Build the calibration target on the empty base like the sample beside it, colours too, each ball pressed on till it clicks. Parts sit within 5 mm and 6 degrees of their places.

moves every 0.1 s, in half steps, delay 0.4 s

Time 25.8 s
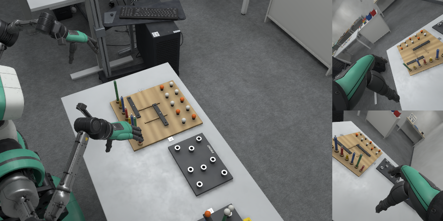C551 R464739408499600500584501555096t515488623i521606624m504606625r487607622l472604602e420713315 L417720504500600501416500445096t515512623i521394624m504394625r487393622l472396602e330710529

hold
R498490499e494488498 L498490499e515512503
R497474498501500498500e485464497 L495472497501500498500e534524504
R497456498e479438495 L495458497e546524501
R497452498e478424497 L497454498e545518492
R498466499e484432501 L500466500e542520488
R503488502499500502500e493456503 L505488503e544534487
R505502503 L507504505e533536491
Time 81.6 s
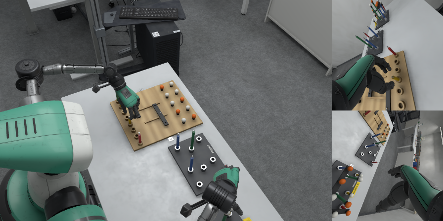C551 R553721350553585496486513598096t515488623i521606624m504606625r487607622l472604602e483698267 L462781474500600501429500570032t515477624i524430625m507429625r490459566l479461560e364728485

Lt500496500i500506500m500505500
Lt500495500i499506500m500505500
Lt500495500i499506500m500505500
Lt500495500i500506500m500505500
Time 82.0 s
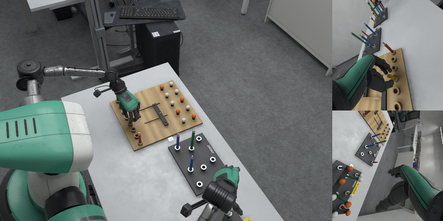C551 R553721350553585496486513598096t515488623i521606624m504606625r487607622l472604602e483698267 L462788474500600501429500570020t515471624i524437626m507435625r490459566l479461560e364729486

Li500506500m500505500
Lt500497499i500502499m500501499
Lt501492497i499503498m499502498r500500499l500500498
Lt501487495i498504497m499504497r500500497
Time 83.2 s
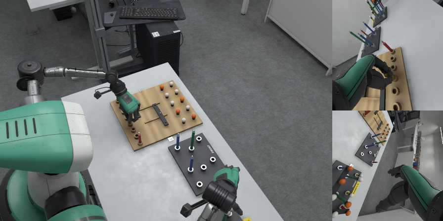C551 R553721350553585496486513598096t515488623i521606624m504606625r487607622l472604602e483698267 L462790474500600501429500570003t515462624i523448625m506442625r490460562l479461556e365729486

L512412496m500506497r500499498
L545430485l500499499
L580462476t500492497i500503499m500507497r500499499l500499499e585530525
L605490469t500491497r500499499e609532525
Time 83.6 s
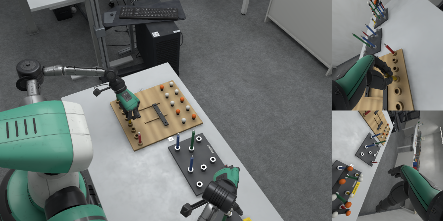C551 R553721350553585496486513598096t515488623i521606624m504606625r487607622l472604602e483698267 L462784474500600501429500570003t515462624i523448625m506442625r490459559l479461553e364728485

L613504467i499503499l500499499e615532517
L613512464e615532507
L610514465e614528497
L610512465e613518489
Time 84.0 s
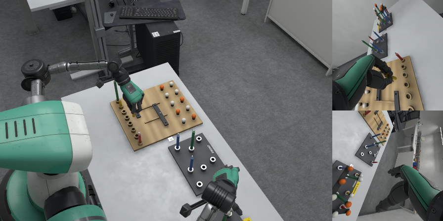C551 R553721350553585496486513598096t515488623i521606624m504606625r487607622l472604602e483698267 L470770471500600501429500570002t515462624i523448625m506443625r490458557l478459552e372731488

L612514466
L613514467
L612514466
L612514466
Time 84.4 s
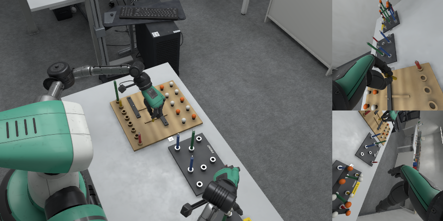C551 R553721350553585496486513598096t515488623i521606624m504606625r487607622l472604602e483698267 L492772465499600500429499570002t515462624i523448625m506442625r490458556l478458551e396737490

L612512466
L611514468
L602516469
L570530481t499491497m499508496
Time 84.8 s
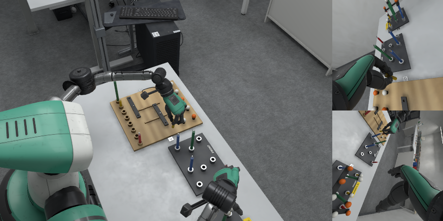C551 R554721350553585496486513598096t515488623i521606624m504606625r487607622l472604602e483698267 L515774458499600500429499570002t515462624i523448625m506442625r490458556l478458551e418740485

L533540491
L506532502
L500514503
hold
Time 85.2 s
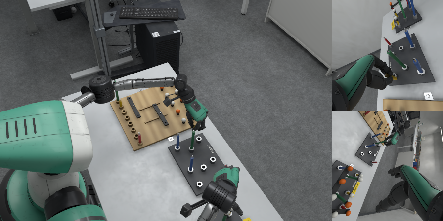C551 R553721350553585496486513598096t515488623i521606624m504606625r487607622l472604602e483698267 L537777451499600500429499570002t515462624i523448625m506442625r490458556l478458551e440739472

L500500500
hold
L500500500
L498504499
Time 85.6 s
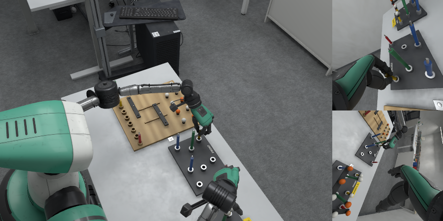C551 R553721350553585496486513598096t515488623i521606624m504606625r487607622l472604602e483698267 L541782450500600500429500570002t515462624i523448625m505443625r490458556l478458551e443741468

L500508497e499496502
L500512497
L500516500
L500524500
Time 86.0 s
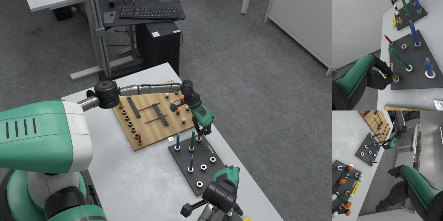C551 R554721350553585496486513598096t515488623i521606624m504606625r487607622l472604602e483698267 L541782450500600500429500570002t515462624i523448625m505443625r490458556l478458551e443741468

L500524500
L500518500
L499514502
L502510501
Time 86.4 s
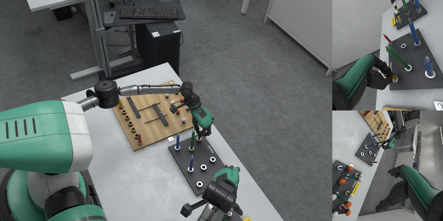C551 R553721350553585496486513598096t515488623i521606624m504606625r487607622l472604602e483698267 L541785450500600501429500570002t515462624i523448625m505443625r490458556l478458551e443741468

hold
hold
hold
Lt499495499i500501500m500503499
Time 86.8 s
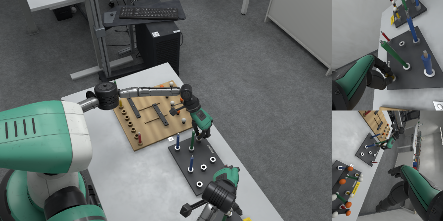C551 R553721350553585496486513598096t515488623i521606624m504606625r487607622l472604602e483698267 L541788450500600500428500570002t515462624i523448625m505443625r490458556l478458551e443743467

Lt499500500i500500501m500501500
Lt500501500i500499500m500499500
Lt500501500i500498500m500498500
Lt500501499i500497499m500497499
Lt500502500i500497500m500497500
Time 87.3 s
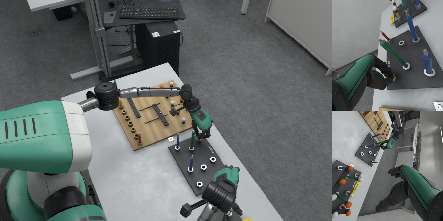C551 R553721350553585496486513598096t515488623i521606624m504606625r487607622l472604602e483698267 L541789450500600500428500570002t515463624i523448625m505444624r490458556l478458551e443743467

Lt500508500i500487500m500491501r500500503l500501503
Lt500515500i500481500m500486501r500501504
L498498499t500512500i500484500m501488501r500503504l501502506
Lm501493500r500502505l500501503
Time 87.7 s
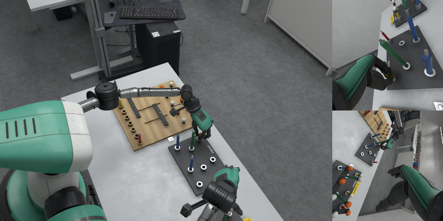C551 R553721350553585496486513598096t515488623i521606624m504606625r487607622l472604602e483698267 L542789450500600500429500570007t515466624i523446625m505442624r490458556l478458551e443743467

Lr500500504l500500503
Lr500500504l500500502
hold
Lr500500502
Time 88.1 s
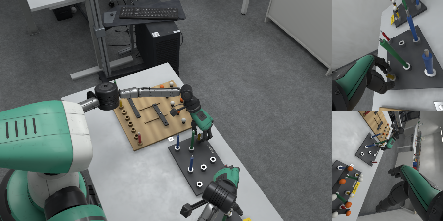C551 R553721350553585496486513598096t515488623i521606624m504606625r487607622l472604602e483698267 L542789450500600500429500570030t515476624i523432625m505431625r490458559l478459554e443743467

L500488500l501500501
L500466500
L500442500r500500501
L499424502l500501501
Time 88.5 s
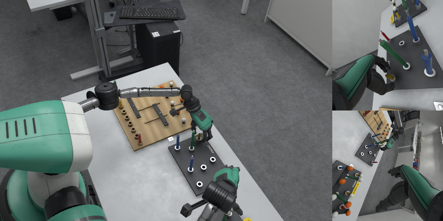C551 R553721350553585496486513598096t515488623i521606624m504606625r487607622l472604602e483698267 L541789450500600500429500570039t515480624i523427625m506427625r490460565l478460558e443743467

L488436521500496500500
L470470550500490500500
L455508578500486500500e447504548
L447528590500484500500e437510548
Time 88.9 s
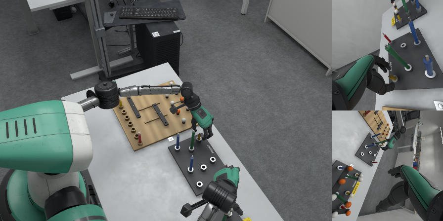C551 R553721350553585496486513598096t515488623i521606624m504606625r487607622l472604602e483698267 L542783450500600500429500570039t515480624i523427625m506427625r490460566l479460559e443741468

L446534591499484502500e440514541
L448536588499484502500e443516533
L459540569500486500500e454516524
L478544538e473516510
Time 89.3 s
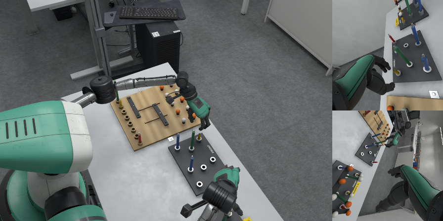C551 R554721349553585496486513598096t515488623i521606624m504606625r487607622l472604602e483698267 L538775456500600501426500567039t515480624i523427625m506427625r490460566l479461560e437739474

L492536511
L497522500
hold
hold
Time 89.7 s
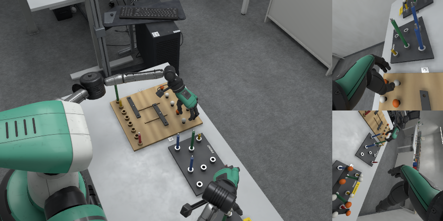C551 R553721350553585496486513598096t515488623i521606624m504606625r487607622l472604602e483698267 L526783476500600500418500557039t515480624i523427625m506427625r490460566l479461560e426742481

hold
L500510500t500495500i500504500m500505500
L500524500
L500530500499500502500t500495500m500505500
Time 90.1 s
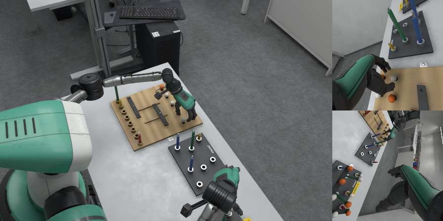C551 R553721350553585496486513598096t515488623i521606624m504606625r487607622l472604602e483697267 L525788477500600500417500556039t515480624i523427625m506427625r490460566l479461560e425743481

L500526500t500496500i500504500m500505500
L500514500t500496500i500504500m500505500
L498506499t500496500m500505500
Lt500496500i500504500m500505500
Lt500496500i500504500m500505500
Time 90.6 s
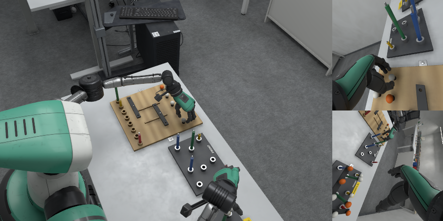C551 R553721350553585496486513598096t515488623i521606624m504606625r487607622l472604602e483697267 L525792477500600500417500556031t515476624i523430625m506431625r490460566l479461560e425745480

Lt500496500i500504500m500505500
Lt500501500i500504500m500501500
Lt500501500i500504501
Li500502500m500499499
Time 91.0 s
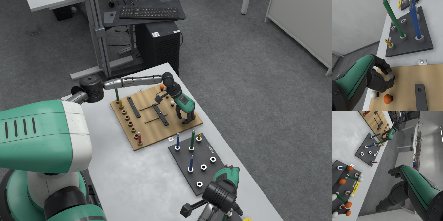C551 R553721350553585496486513598096t515488623i521606624m504606625r487607622l472604602e483697267 L525794477500600500417500556021t515472624i523434625m506437625r490460566l479461560e425746480

Lt500494499i500501499m500504499r500500499
Lt501489497i499502498m500506498r500500497l501499498
L500494500t500493498i500501499m500504499
L500488500t500493498i500502499r500500497l501500497
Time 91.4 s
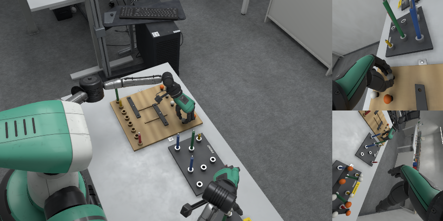C551 R553721350553585496486513598096t515488623i521606624m504606625r487607622l472604602e483697267 L525794477500600500417500556017t515471625i524439626m506439626r490460566l479461560e425746480

L500472500t500493498i500503499m500504498r500500497l500500498
L500456497t500492498m499505498l500500498
L506436487r500500497l500500498
L517428473t500491498r500500497l501499498
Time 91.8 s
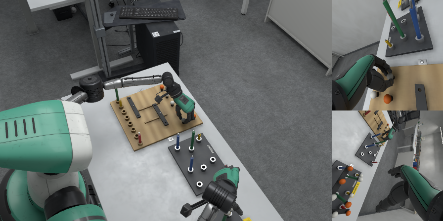C551 R553721350553585496486513598096t515488623i521606624m504606625r487607622l472604602e483697267 L525794477499600500417500556015t516469624i523439625m507440625r490460564l479461558e425746480

L531438449l501499498e529472491
L542454429m500506498r500499497l500499498e540476482
L546466420l500500498e544482475
L546466420i499503499l500500498e545484471
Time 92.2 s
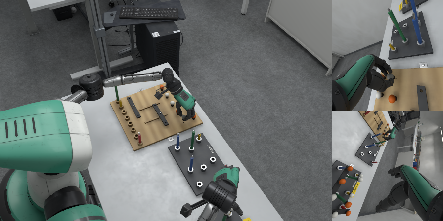C551 R553721350553585496486513598096t515488623i521606624m504606625r487607622l472604602e483697267 L526786477500600500417500556014t516469624i524439625m506440625r490460561l479461555e425743481

L544472423m500506497r499499499l500499498e545486468
L539480430t499491497e542488468
L527502455501500498500r499499499
L511522481t499490497m500506497r500499499
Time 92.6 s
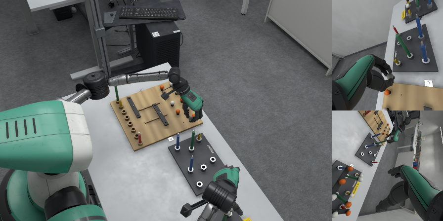C551 R553721350553585496486513598096t515488623i521606624m504606625r487607622l472604602e483698267 L532777466499600500417499556013t516468624i524439625m506440626r491459558l479459553e433738477

L501524498m500507497
Lr500499499
hold
hold
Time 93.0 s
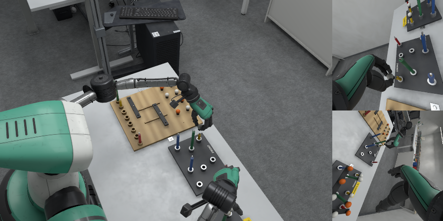C551 R554721350553585496486513598096t515488623i521606624m504606625r487607622l472604602e483698267 L541772451499600501417499556013t516468624i523440625m506441625r490458557l478459551e441736472

hold
L498508499
L497516498
L498522499
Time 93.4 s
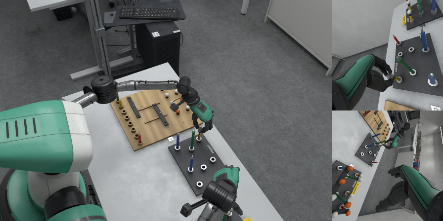C551 R553721350553585496486513598096t515488623i521606624m504606625r487607622l472604602e483698267 L541775450500600501417499556013t515468624i523440625m506441625r490457556l478459551e440738471

L500518500
L500512500
hold
hold
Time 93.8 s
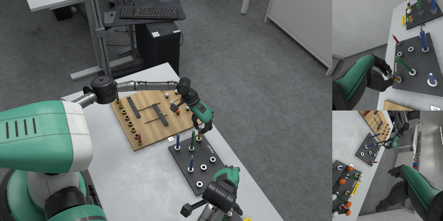C551 R553721350553585496486513598096t515488623i521606624m504606625r487607622l472604602e483698267 L541777450500600501417499556013t515468624i523440625m506441625r490457556l478458551e440738472

hold
Lt499495499i500501500m500504499
L500498500t499500500i500501500m500501500
L500496500t500501500i500499500m500499500
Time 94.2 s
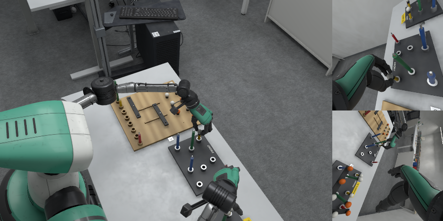C551 R553721350553585496486513598096t515488623i521606624m504606625r487607622l472604602e483698267 L541780450500600501417500556013t515468624i523440625m506441625r490457556l478458551e440740471

L500494500t500501500i500498500m500498500
Lt500502500i500497500m500497500
Lt500503500i500497500m500497500
Lt500502500m500496500r500501504l500500502
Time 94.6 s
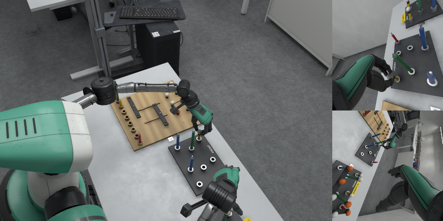C551 R553721350553585496486513598096t515488623i521606624m504606625r487607622l472604602e483698267 L541780450500600501417500556014t515469624i524439625m506440625r490457556l478458551e440740471

Li500498501r500501503l500501503
Lm500497500r500502507l501502506
Lt500494500i500503501m500506500r500502508l501502507
Li500505500m500506500
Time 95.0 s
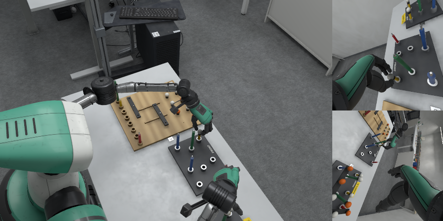C551 R553721350553585496486513598096t515488623i521606624m504606625r487607622l472604602e483698267 L541779450500600501417500556019t515471624i524437625m506437626r490457556l478458551e440739471

Li500506500
Lt500495500i500507500m500506500
Lt500501500i500506500m500501500
Lt500494498i499503498m500503498
